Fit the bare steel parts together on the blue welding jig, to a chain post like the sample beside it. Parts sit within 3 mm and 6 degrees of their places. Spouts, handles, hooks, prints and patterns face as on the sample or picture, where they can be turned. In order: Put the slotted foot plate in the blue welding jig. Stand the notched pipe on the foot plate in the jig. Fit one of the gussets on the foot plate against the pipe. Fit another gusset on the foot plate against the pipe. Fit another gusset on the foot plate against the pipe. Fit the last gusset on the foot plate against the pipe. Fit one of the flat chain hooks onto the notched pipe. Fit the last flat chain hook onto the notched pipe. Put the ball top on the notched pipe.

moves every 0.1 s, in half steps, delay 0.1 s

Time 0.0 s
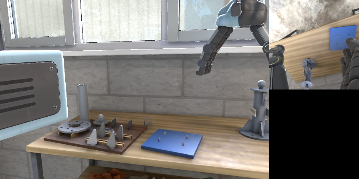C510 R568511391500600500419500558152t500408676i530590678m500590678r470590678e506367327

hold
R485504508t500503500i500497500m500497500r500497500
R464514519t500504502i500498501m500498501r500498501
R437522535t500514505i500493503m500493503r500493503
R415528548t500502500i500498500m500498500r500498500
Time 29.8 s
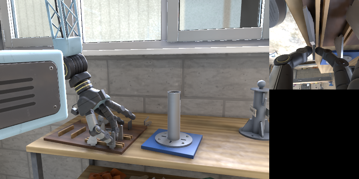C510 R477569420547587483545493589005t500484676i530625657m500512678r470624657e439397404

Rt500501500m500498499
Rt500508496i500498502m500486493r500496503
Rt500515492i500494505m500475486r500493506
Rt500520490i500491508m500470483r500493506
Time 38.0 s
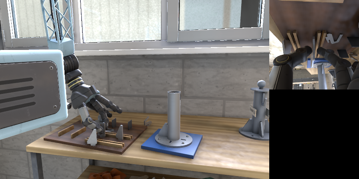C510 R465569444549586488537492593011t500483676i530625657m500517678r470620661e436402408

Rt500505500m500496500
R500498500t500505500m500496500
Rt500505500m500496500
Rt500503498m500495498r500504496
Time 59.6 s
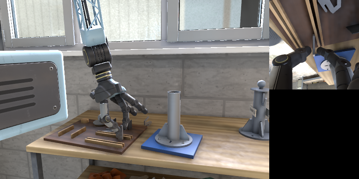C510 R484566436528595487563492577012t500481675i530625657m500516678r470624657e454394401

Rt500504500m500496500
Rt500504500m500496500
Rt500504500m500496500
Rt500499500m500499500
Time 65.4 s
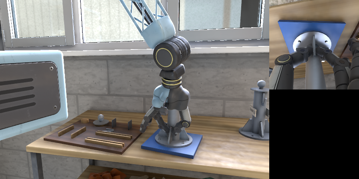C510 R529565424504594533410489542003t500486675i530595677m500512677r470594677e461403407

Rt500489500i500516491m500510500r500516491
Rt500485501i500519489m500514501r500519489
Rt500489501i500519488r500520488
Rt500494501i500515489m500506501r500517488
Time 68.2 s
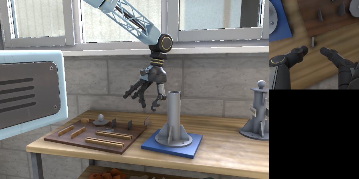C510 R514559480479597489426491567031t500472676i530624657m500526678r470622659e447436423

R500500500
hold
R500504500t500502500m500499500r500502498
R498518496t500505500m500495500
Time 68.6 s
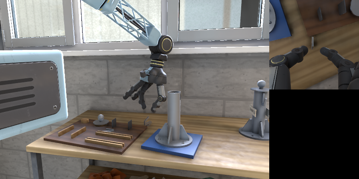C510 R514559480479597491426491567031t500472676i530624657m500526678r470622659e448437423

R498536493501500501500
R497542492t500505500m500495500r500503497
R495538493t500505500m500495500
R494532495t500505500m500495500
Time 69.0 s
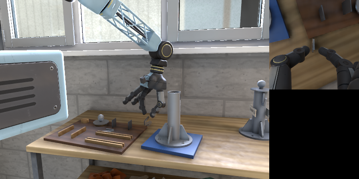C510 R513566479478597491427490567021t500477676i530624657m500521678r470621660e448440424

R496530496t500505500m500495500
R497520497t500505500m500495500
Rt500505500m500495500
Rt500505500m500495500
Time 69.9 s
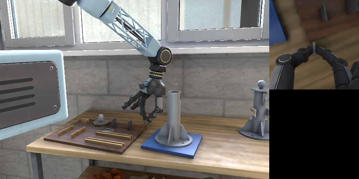C510 R512571478479597491427490567002t500486676i530624657m500512679r470621660e448443425

Rt500520490i500493506m500470483r500495504
Ri500492506r500493505
R500496500i500492506m500471484r500495504
R500480500i500492506r500497502
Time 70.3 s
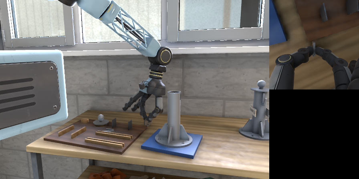C510 R512571478478597491427490567000t500488675i530617663m500510677r470613667e448443425

R501460499i500492505r500499500
R509440492507492495500i500492505
R519428485512480489500i500492505r500501499
R527414476522468485500i500492505
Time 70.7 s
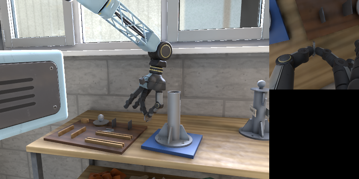C510 R513564478480598492425489565000t500488675i530607670m500510677r470604673e446437424

R534408468529460480500e479380455
R535412464533456481500e494374444
R532422464534456482500
R531434466533458487500
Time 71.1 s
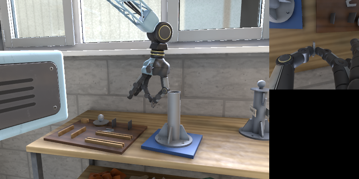C510 R519546472492599508410489541000t500488675i530600675m500510677r470603673e443414415

R529442467533460489500
R531446466534460492500
R529452467532460497500
R528456466533462499500
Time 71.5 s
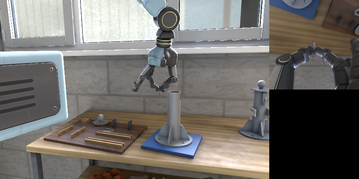C510 R525534466494595531401490510000t500488675i530599675m500510677r470603673e452394401

R529458467533462502500
R532458464533460505500e580478458
R534458461536456508500e583494467
R536464457538456512500
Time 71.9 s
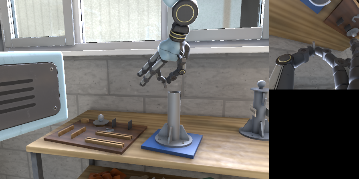C510 R531525460482585549402491481000t500488675i530599675m500510677r470603673e468385390

R540466452538456515500
R541468451536454516500
R542474446535454521500
R542484441535452523500
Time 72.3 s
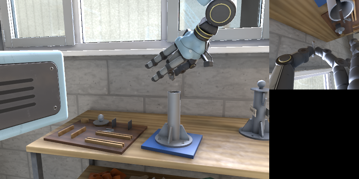C510 R538517451459568560414493449000t500488675i530599675m500510677r470603673e488387383

R544498429534450528500
R543514421532450531500
R536536423527452532500
R527556430525458533500e616634480
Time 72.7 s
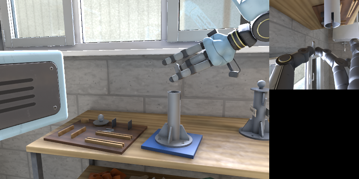C510 R545515437430545555437496423000t500488675i530599675m500510677r470603673e513403379

R514568445519464530500e604624467
R501566463513472522500e583600464
R495550482508482515500e554572473
R493526496e525536487
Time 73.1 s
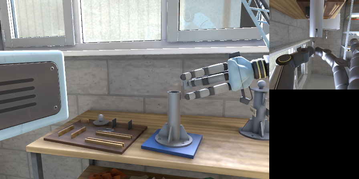C510 R549526425411522539459498409000t500488675i530599675m500510677r470603673e534427373

hold
R499498499
hold
hold
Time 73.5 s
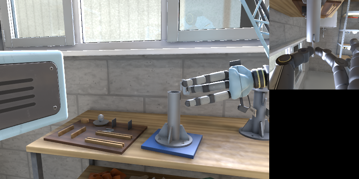C510 R548529424409519537462498407000t500488675i530599675m500510677r470603673e537431371

R496510504500496503500e508518499
R493518507502492504500e515532498
R496524507502494504500e517532493
R499520504e518524489
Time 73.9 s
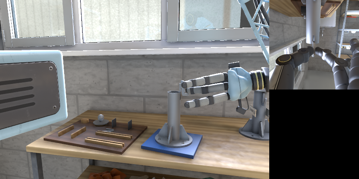C510 R547531425408517534465497406000t500488675i530599675m500510677r470603673e538434371

R501518501500500500500e516514482
R501514501e513510485
R500508497e512502484
R498504496e510498482
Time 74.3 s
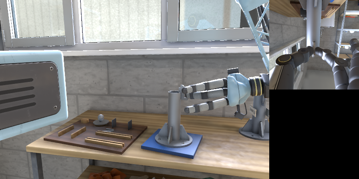C510 R547535426407516533466498406000t500488675i530599675m500510677r470603673e541438368

R500504497
R503506503
R500508503
R499510499
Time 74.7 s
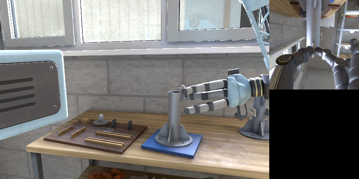C510 R547535426407516533466498406000t500488675i530599675m500510677r470603673e543438366

hold
R499510499
hold
hold
R497494500
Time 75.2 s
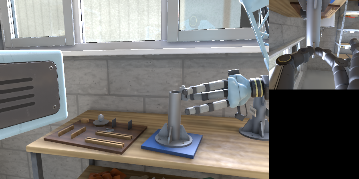C510 R547535425407516533466498406000t500488675i530599675m500510677r470603673e543439366

R497482500
R499480501
hold
hold
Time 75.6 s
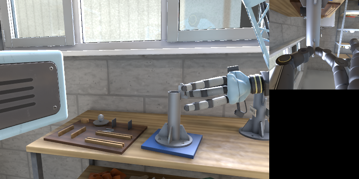C510 R547533426407517533466498406000t500488675i530599675m500510677r470603673e542436366

hold
R498494496499502501500
R498492493499504504500
R498500493
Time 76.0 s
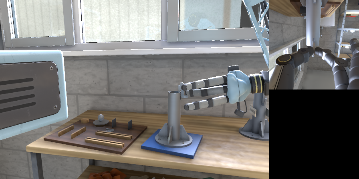C510 R547532425407516534465497406000t500488675i530599675m500510677r470603673e542435366

R497512497
R497516500
R499514499
R501510501
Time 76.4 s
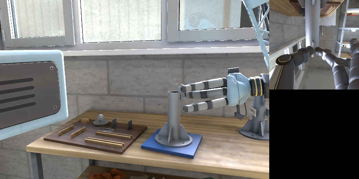C510 R546534425407515535465496407000t500488675i530599675m500510677r470603673e543436365

R502506504
R499504501
R498504496
R500504497
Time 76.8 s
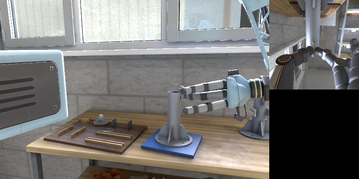C510 R546535425407515534465496407000t500488675i530599675m500510677r470603673e543438366

R501506501
hold
hold
hold
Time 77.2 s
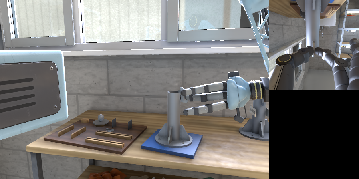C510 R547536425407515535465496407000t500488675i530599675m500510677r470603673e543439366

R500506500
R500514500
R500518500
R500518500
R500518500500500503500
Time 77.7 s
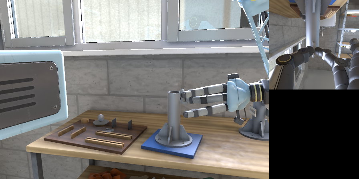C510 R547539425407515534465496407000t500488675i530599675m500510677r470603673e543441366

R500518500502500504500
R500512500
hold
hold
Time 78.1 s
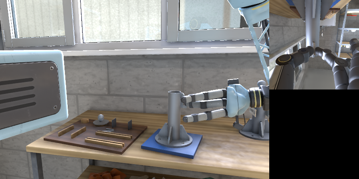C510 R546542425407513534465497406000t500488675i530599675m500510677r470603673e544445366

Rt500509496m500484493r500503498
Rt500501500m500499500r500501500
Rt500499500m500501500
hold
Rt500499499m500500499
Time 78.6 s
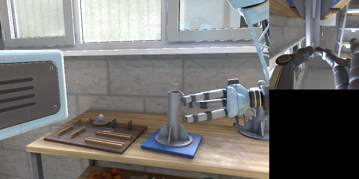C510 R546542425407513535465497406002t500487675i530599675m500512678r470603674e544445366

Rt500499499i500502499m500500499
Rt500494500i500506497m500505500r500505497
Rt500489500i500514491m500510500r500513491
Rt500487501i500517488m500513501r500511492
Rt500488501i500515489m500512501r500514489
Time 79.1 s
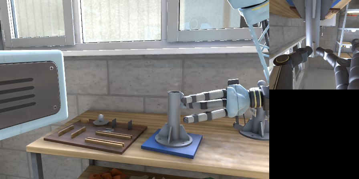C510 R547542425407513535465497406011t500482675i530605672m500517678r470608670e544445366

Ri500513490
Ri500509493r500511491
Rm500501500r500509492
Rr500505496
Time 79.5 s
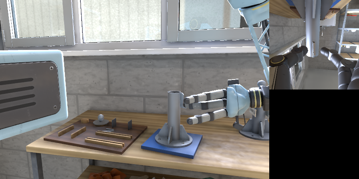C510 R547542425407513535465497406034t500471676i530622659m500528678r470619662e544445366

R508498497r500505496
R525496490
R539494484
R546492482e521518470
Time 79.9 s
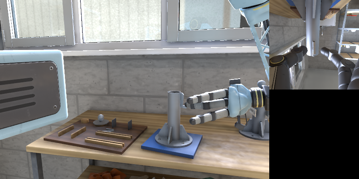C510 R549542424407513535465497406035t500470676i530624657m500528678r470624658e545445366

R536494486e522518469
R521496492e512508481
Re504504496
hold
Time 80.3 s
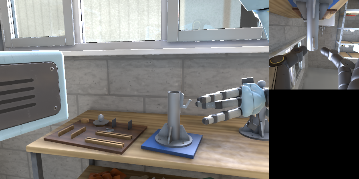C510 R556541421407513534465496406035t500470676i530624657m500528678r470623658e548448361

hold
R500500500t500495501m500505501
Rt500472504i500499501m500527503r500500499
Rt500441498i500500499m500548501r500499500
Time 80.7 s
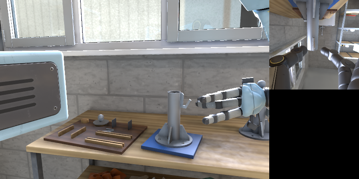C510 R556541422407513534465497406036t500469676i530624657m500529679r470623658e548448361

Rt500430489i500497501m500574487r500498500
Rt500435478i500499499m500565480r500502496
Rt500456478r500503496
Rm500521487r500504495
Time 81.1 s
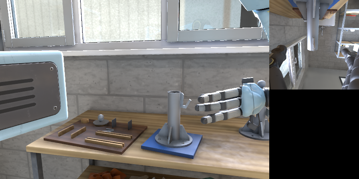C510 R556541422407513535465497406152t500398668i530620661m500605669r470619662e548448361

Ri500498500r500499499
hold
Rt500496496
R490494499
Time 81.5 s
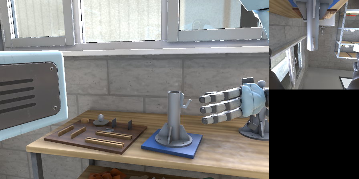C510 R556541422407513535465497406152t500383658i530619660m500618660r470619660e548448361

R469482496
R446468495498498496500
R429456493494492486500
R419450492489486477500
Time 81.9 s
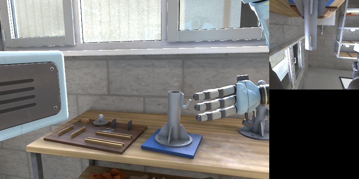C510 R550537421407514534465497406152t500381656i530619660m500618660r470618660e546441361

R410452495485480468500
R406462497484476461500
R401476500483472453500
R398488503484470449500
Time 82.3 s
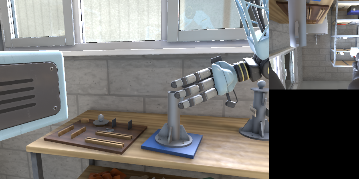C510 R532529420409535522475494403152t500380655i530619660m500618660r470618660e531416368

R403500507485470447500e380394533
R408512510488470447500e383410527
R416522511491472447500
R420530512494472449500
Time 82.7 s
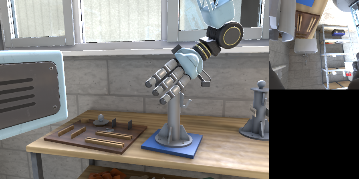C510 R513530420425566500491491401152t500380655i530619660m500618660r470618660e508394375

R423536512496474451500
R431542511499476453500
R436544512500478455500
R438548512503478457500
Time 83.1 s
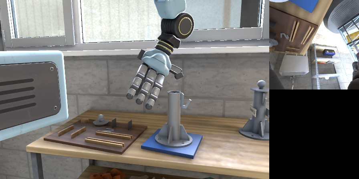C510 R497538422452587487506488401152t500380655i530619660m500618660r470618660e485384381

R441554512505478459500
R444558512505480461500
R447566512506482463500
R447574512506484466500
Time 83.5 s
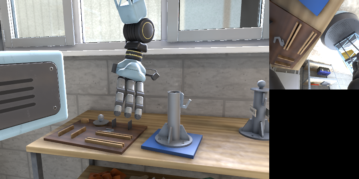C510 R486549424481597484518487402152t500380655i530619660m500618660r470618660e465382388

R453576511505488473500
R467566511505492483500
R483546504e460534534
R494522500e477518517
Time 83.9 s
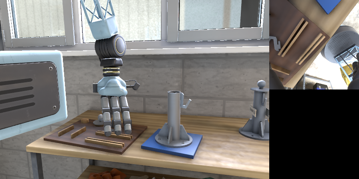C510 R478564427500599487525487404152t500380655i530619660m500618660r470618660e449389398

Re490506505
hold
hold
R500516497499500499500
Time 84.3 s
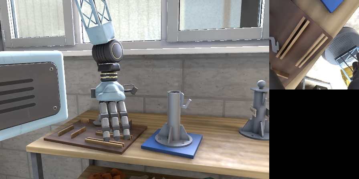C510 R477567427501599487525487404152t500380655i530619660m500618660r470618660e446392400

R500530497e479528524
R500534497498500496500
R499528499
R499522499e490520515
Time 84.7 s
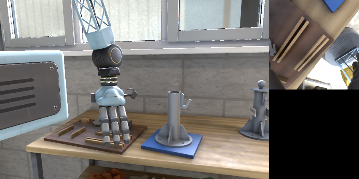C510 R477571426502599486525486404152t500380655i530619660m500618660r470618660e442396404

R503520500e494518513
R512512505e496514510
R523504507e502512507
R530502508e498514509
